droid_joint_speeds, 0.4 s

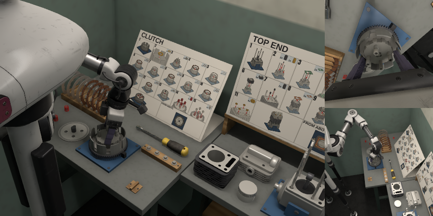R joints -56 102 102 134 -96 -87 -21, 548 -7 880, -14 22 -97, -82 -57 -1, 78. Torso joints 651. Base. Camera -182 -522 1643, 74 33 -59, 45 -89 6

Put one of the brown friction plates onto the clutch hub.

[-0.20, 0.12, -0.27, -0.02, -0.21, 0.00, 0.05, 0.65, -0.003, 0.000, 0.000, 0.000]
